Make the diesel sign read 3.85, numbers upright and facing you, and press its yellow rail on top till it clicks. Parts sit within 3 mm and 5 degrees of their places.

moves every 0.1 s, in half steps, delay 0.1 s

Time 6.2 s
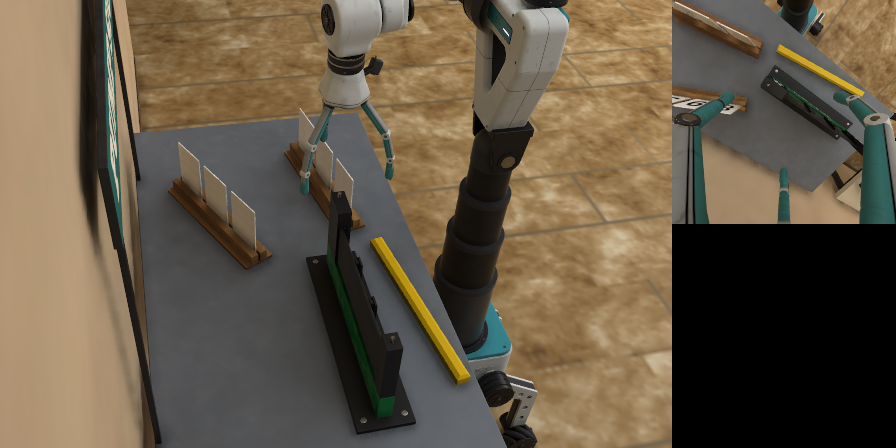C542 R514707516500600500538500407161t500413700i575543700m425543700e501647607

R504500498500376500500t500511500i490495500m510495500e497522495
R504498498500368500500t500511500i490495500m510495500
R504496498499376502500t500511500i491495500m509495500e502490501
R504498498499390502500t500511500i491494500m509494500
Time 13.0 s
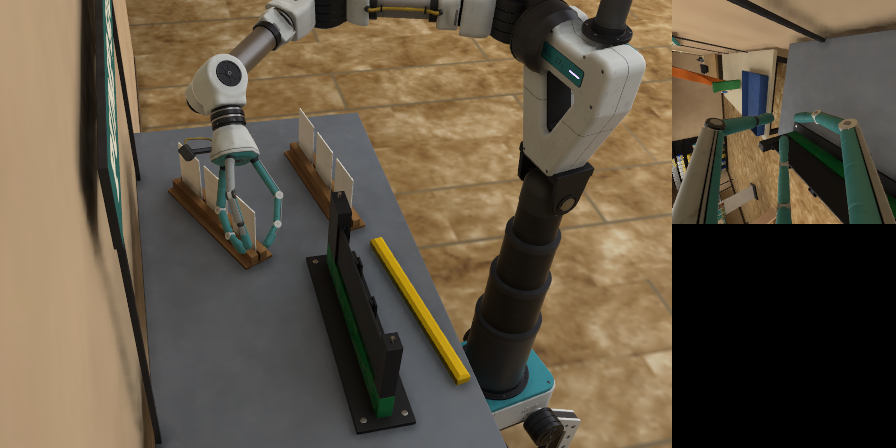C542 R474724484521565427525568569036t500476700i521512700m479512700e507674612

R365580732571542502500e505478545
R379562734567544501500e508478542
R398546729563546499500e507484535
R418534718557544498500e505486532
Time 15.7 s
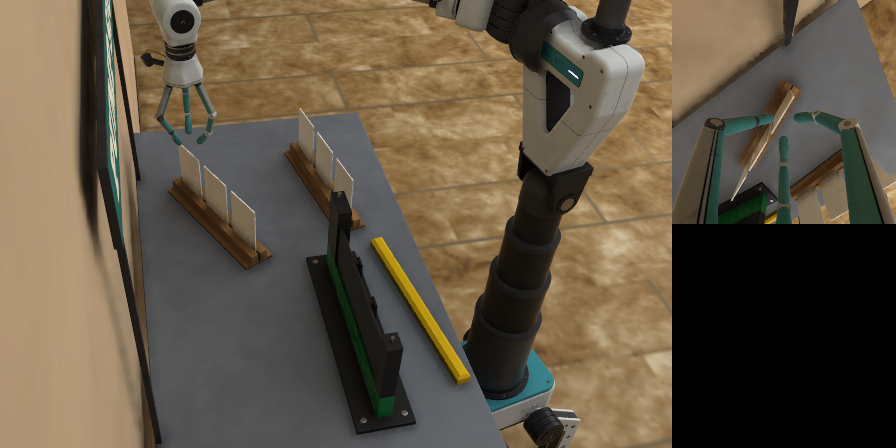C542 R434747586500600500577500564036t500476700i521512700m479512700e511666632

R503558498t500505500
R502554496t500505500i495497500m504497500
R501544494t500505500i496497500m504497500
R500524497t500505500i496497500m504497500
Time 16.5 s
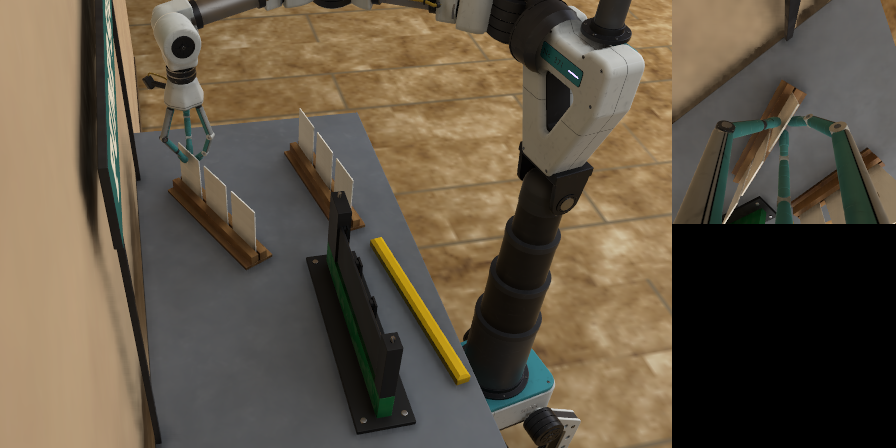C542 R434759586500600500577500564010t500489700i510506700m489506700e511672630

R504496499t500505500i496497500m504497500
Rt500501500i499499500m504497500
Rm505497500
Rt500500499m506497499
Rt500507498i493496497m506496497
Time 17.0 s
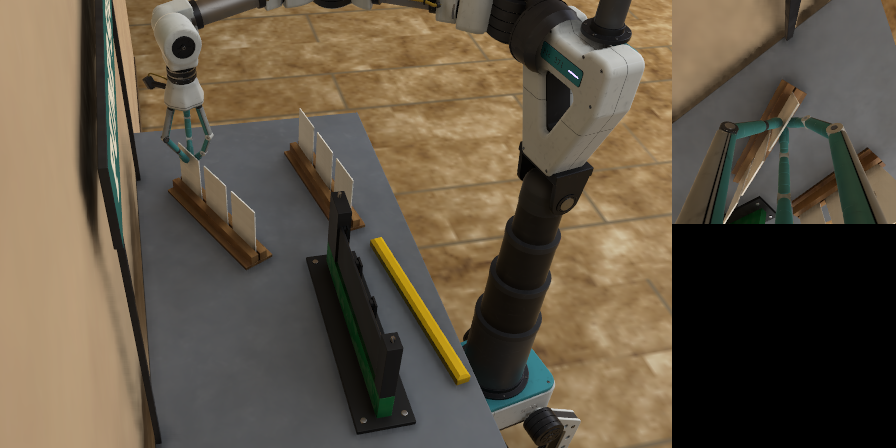C542 R434759585500600500577500564004t500491700i507505700m493504700e511672630

Rt500513496i486491494m512492494
Rt500519493i479487490m518488490
Ri480487490m519487490
R504494499t500518493i480487490m519487490
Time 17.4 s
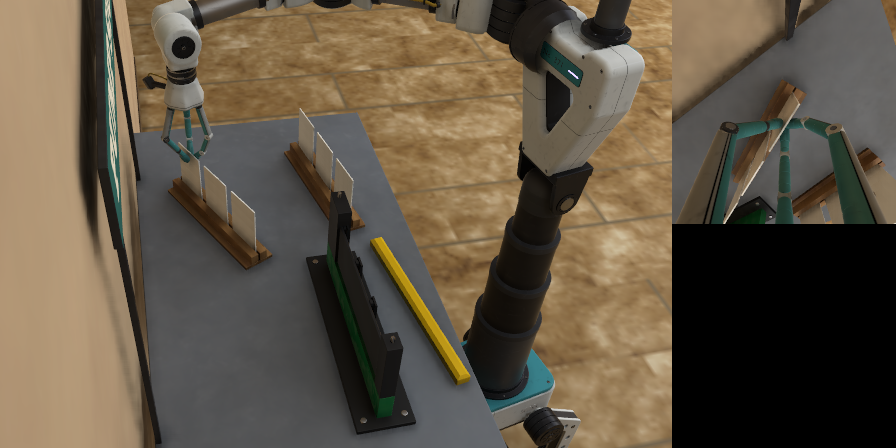C542 R434759585500600500577500564000t500493700i505504699m496504699e511672630

R504480499
R504462499
R502436499
R502414499500502500500
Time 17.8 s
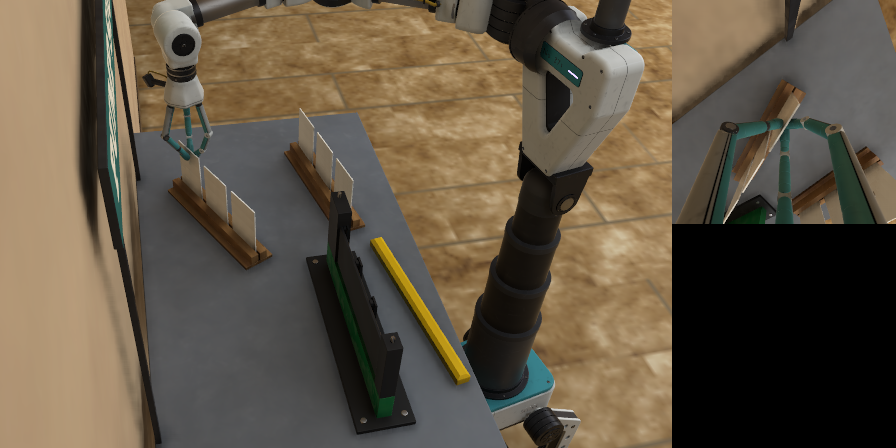C542 R434757585500600500577500564000t500493699i504504699m496504699e511671631

R504390499500504500500
R504372499500508500500
R504360499500508500500
R505358496500508500500
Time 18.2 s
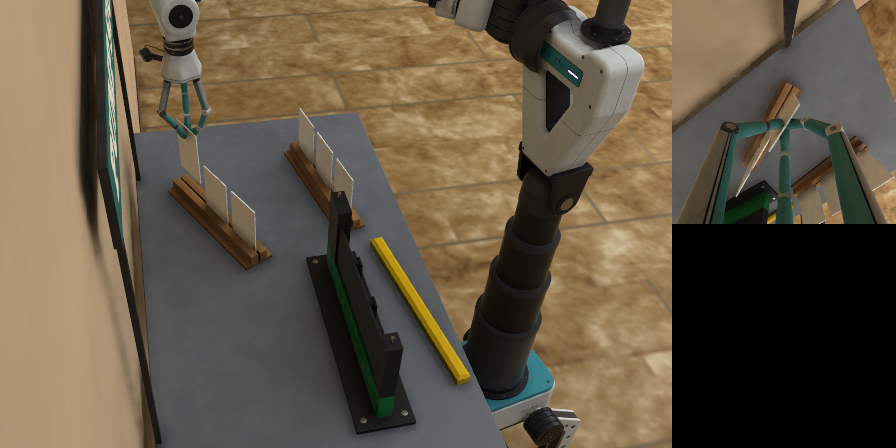C542 R434740586500600500578500562000t500493699i504504699m496504699e511664632

R508358491500510500500
R516362482502510499500
R534372463502510499500
R551390442502510499500
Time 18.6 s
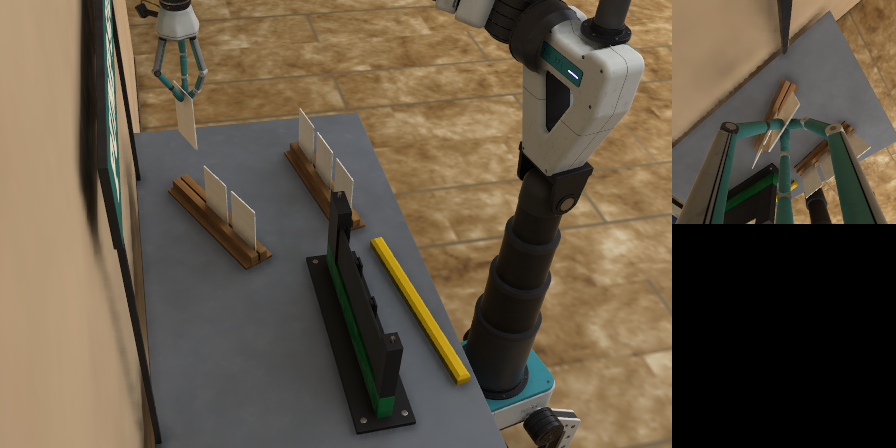C542 R434719585500600499581501558000t500493699i504504699m496504699e512654630

R569420420500512500500e504462486
R581450402500510500500e504470486
R587476395500510500500
R589490391500510500500m518487491
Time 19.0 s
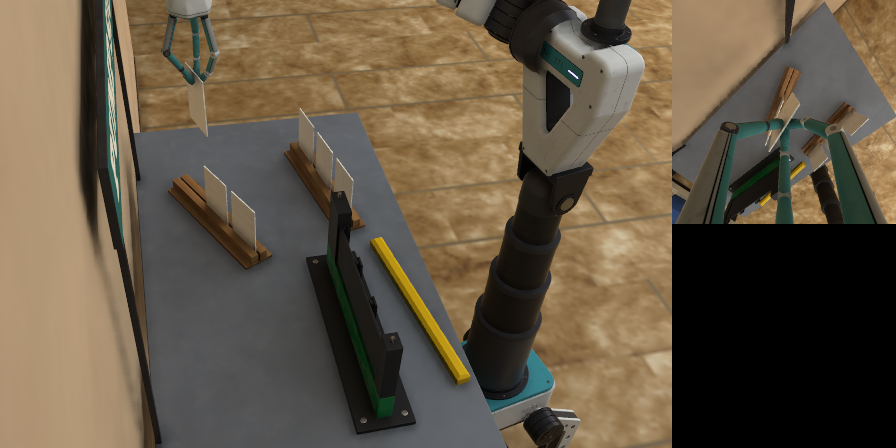C542 R442702575500600500585500553000t500493699i504504699m496504699e513646627

R591496389500510500500
R592498391500508497500
R592498391500508497500
R592498391499508498500
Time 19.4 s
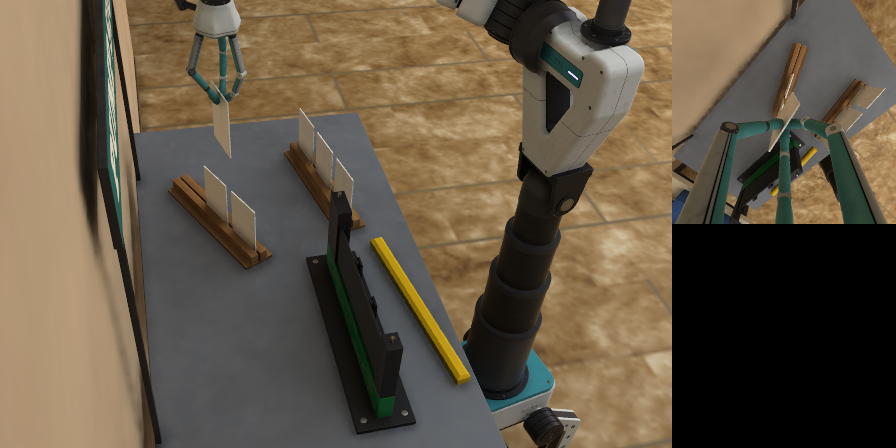C542 R459700553499600500588500547000t500493699i504504699m496504699e512644623

R591498389500508500500
R592496391500508500500
R591496389499510498500e496486437
R591496389499510498500
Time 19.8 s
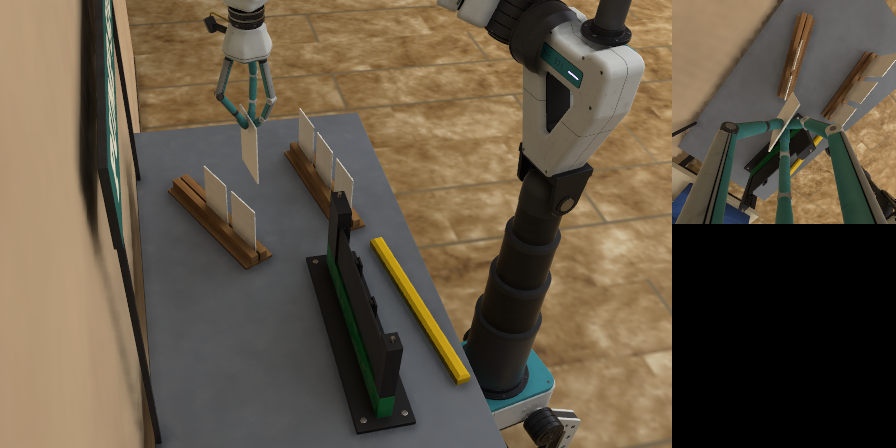C542 R474700534500600501590500543000t500493699i504504699m496504699e511643613

R592496391499510498500
R592498391500508500500
R592498391498508501500
R591498389498508501500
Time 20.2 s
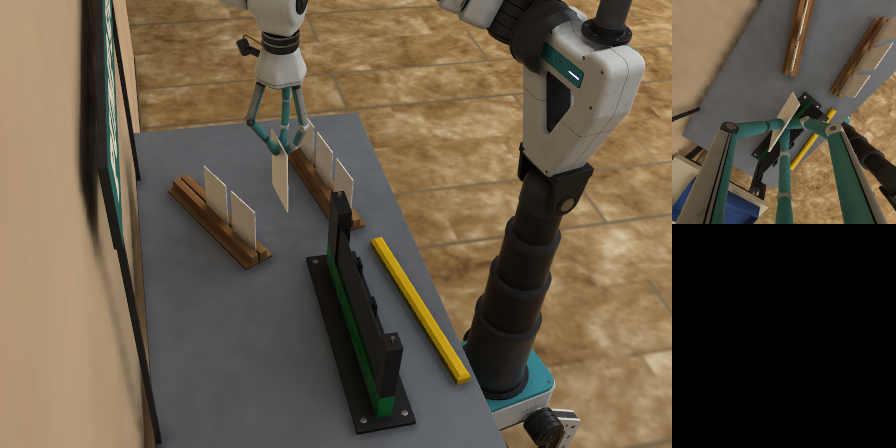C542 R490700515500600501593500537000t500493699i504504699m496504699e511640600

R592498391499508498500
R592498391499508498500
R589498391500508500500
R589498391498510501500
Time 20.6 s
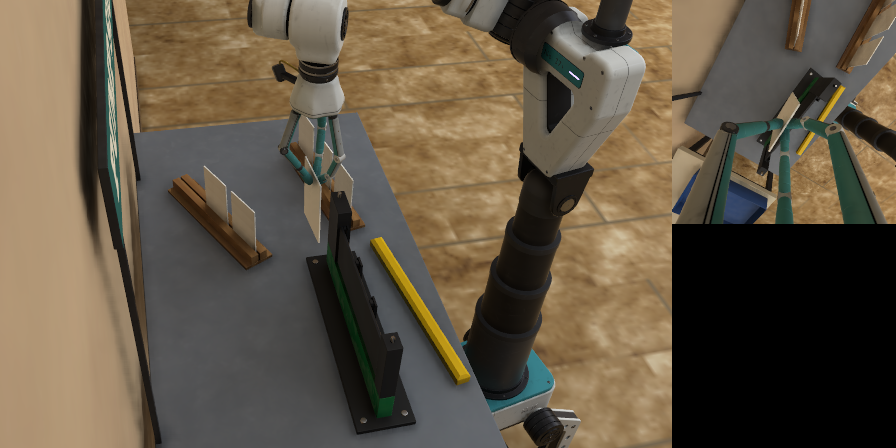C542 R505700496500600500594499533000t500493699i504504699m496504699e513638583

R592498391498510501500
R592498391500508500500t499517493m517487491
R591498392500508500500
R586500396500508500500
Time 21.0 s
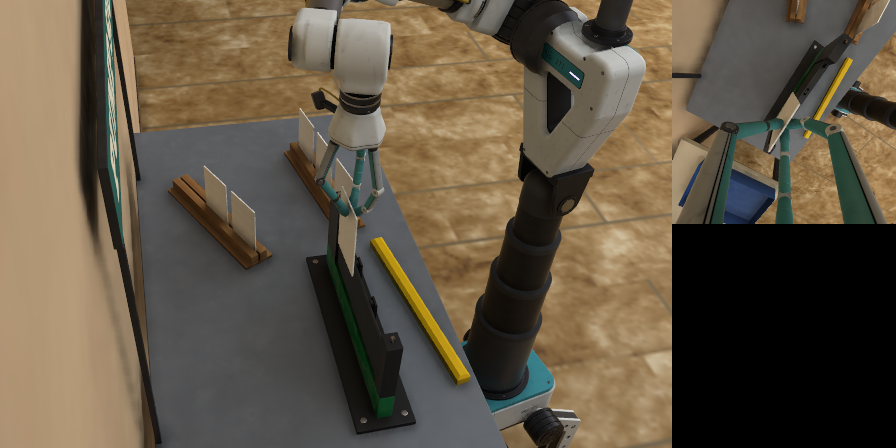C542 R520700477500600500596500527000t500493699i504504699m496504699e519637565

R571518418
R550538445498504501500
R526548472
R511544488497502500500
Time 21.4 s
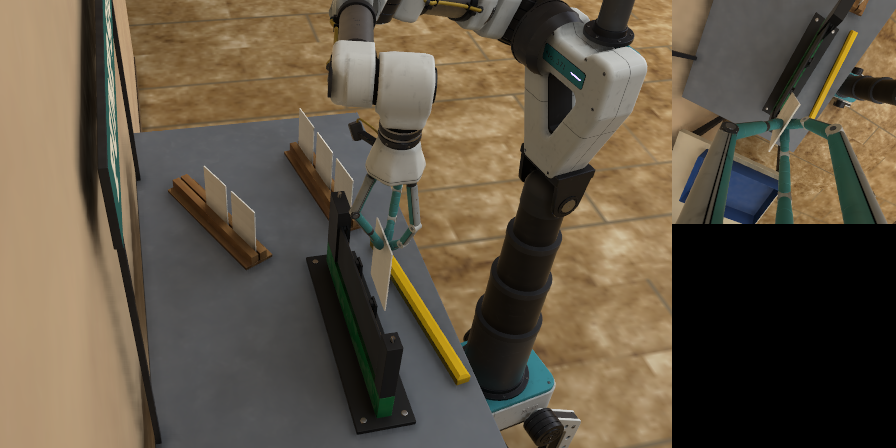C542 R532703461500600501597500524000t500493699i504504699m496504699e526639550

R503530498e496510501
Re497506500
hold
hold
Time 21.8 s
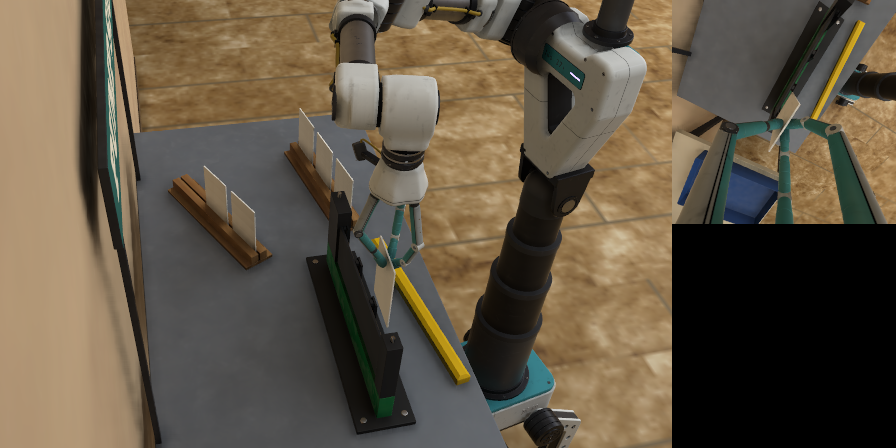C542 R533709460500600500597500523000t500493699i504504699m496504699e526641549

R503498500
R503500500
R504510499
R506520501501498502500
R506532501
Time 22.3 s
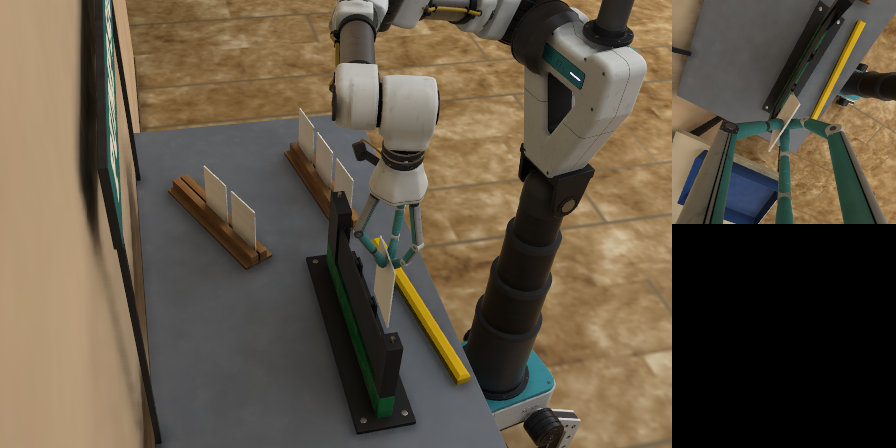C542 R533710460500600500597500523000t500493699i504504699m496504699e526641549

R507538499
R506540498500498500500
R504536499
R504532499
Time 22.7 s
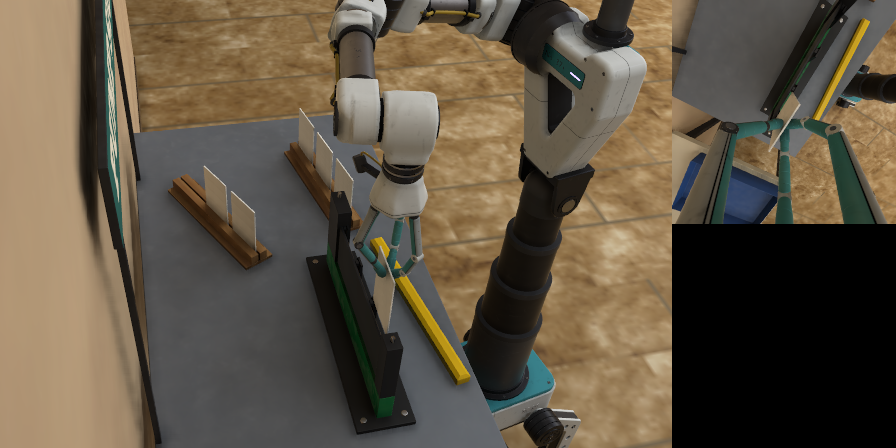C542 R534716460500600500597500524000t500493699i504504699m496504699e525644549

R503532500
R503542500
R503556500
R503568498
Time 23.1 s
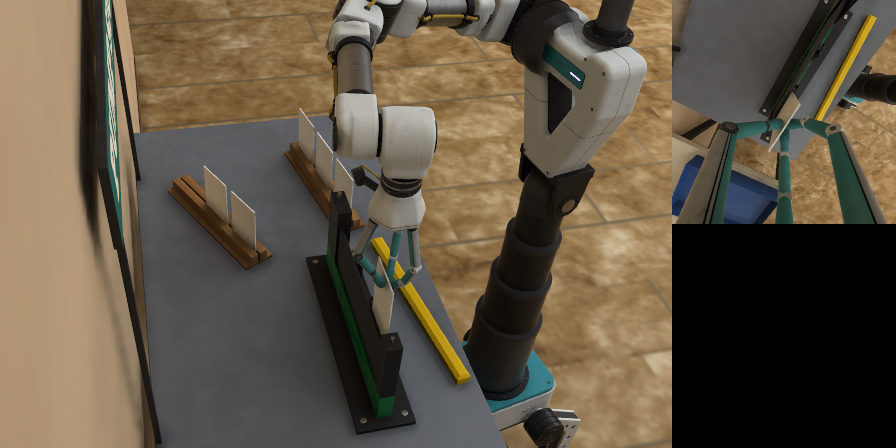C542 R534722460500600500597500525000t500493699i504504699m496504699e524647549

R503576498
R504576499
R504572499
R503558500
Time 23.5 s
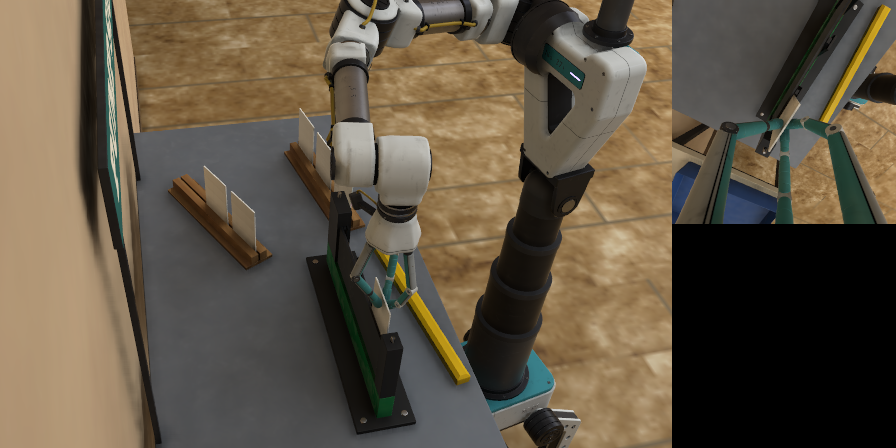C542 R534735460500600501597500525000t500493699i504504699m496504699e523654548

R503542500t499517493m516487491
R503522500
Rt499517493
Rt499517493
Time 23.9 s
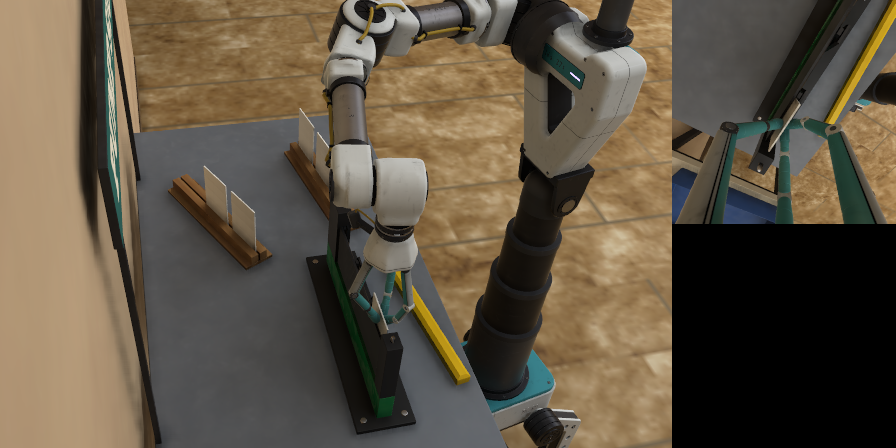C542 R534744460500600500597500525000t500493699i504504699m496504699e522658547

Rt499517493
Rt499517493
Rt499517493
Rt499517493
Rt499517493
R502500499t499517493
Rt499517493
Rt499517493i481487490
Rt499517493
Rt499517493
Rt499517493m516487492
Rt499509497i490493496m508493497
Rt500499500i500500501m501500500
Ri501500500m499500500
Rt500499500i501501500m499501500
Rt500499499i502501499m498501499
hold
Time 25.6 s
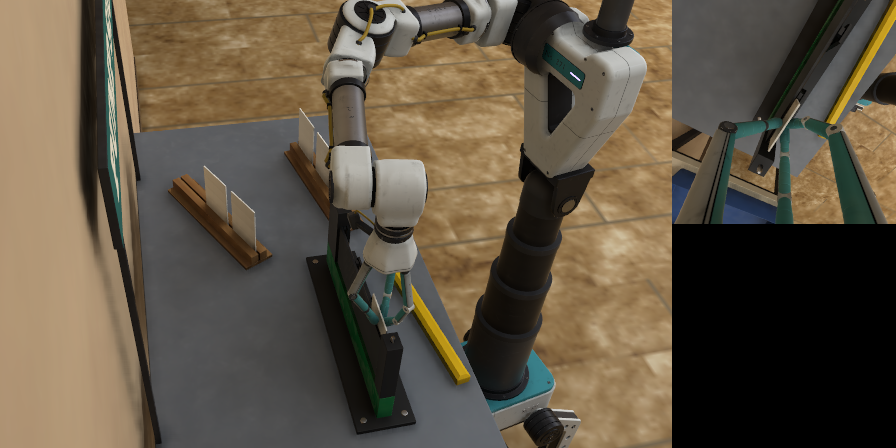C542 R534744460500600500597500525003t500491700i505505700m494505700e522659547

hold
hold
R503488500t500494500i506503500m494503500
R503474500501498502500t500493501m493503501
R503446500501494502500t500495501i506502501
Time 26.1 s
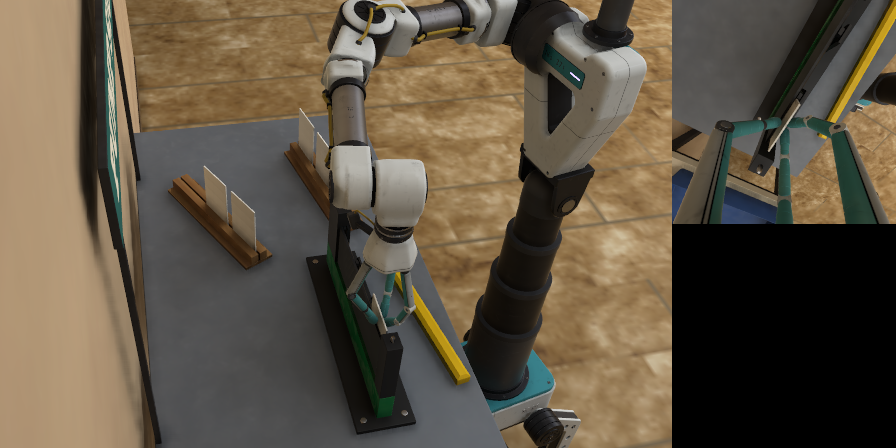C542 R534744460500600500597500525012t500487699i510507699m490507699e522659548

R503416500500490500500
R490400516500488500500t500495500i506502500m495502500
R468406543500486500500t500492500i507504500m492504500
R446430574500484500500
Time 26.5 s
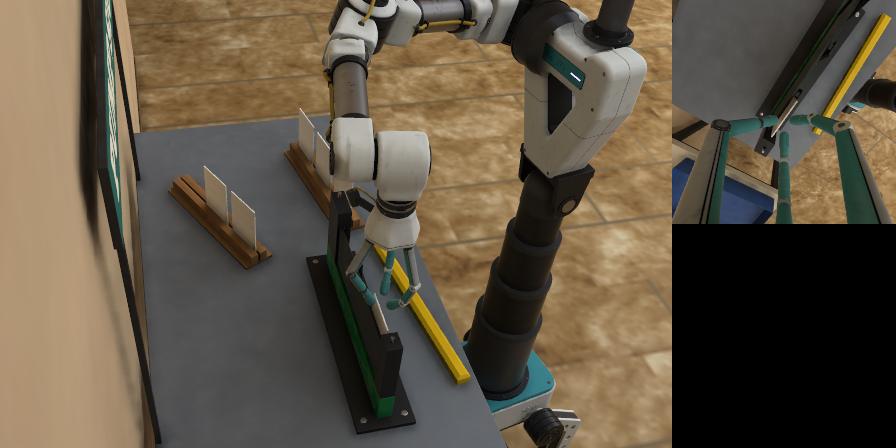C542 R532730462499600500595500530024t500481700i516509700m484509700e522652549

R431460593500484500500
R423484605500486500500
R418496609502486499500i501500500e458500608
R417498607502486499500e465500607
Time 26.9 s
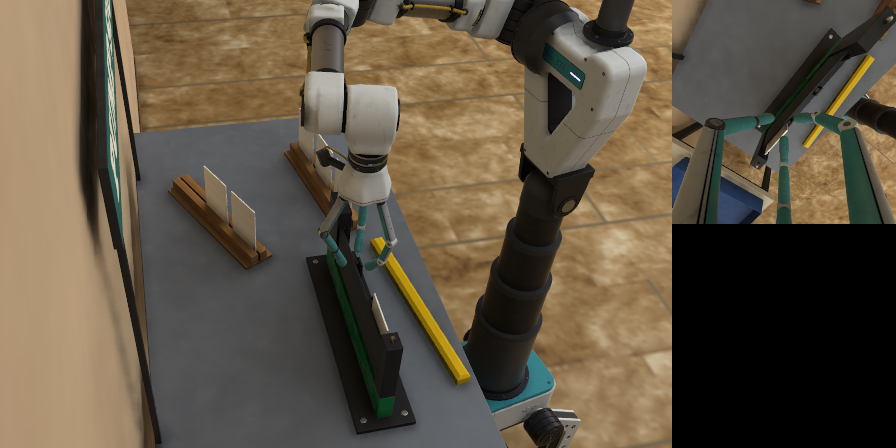C542 R520723478499600500592501539035t500476700i520512700m479512700e515648565

R417498607502486499500
R418498606500486500500
R419498608501486502500
R419498608501486502500
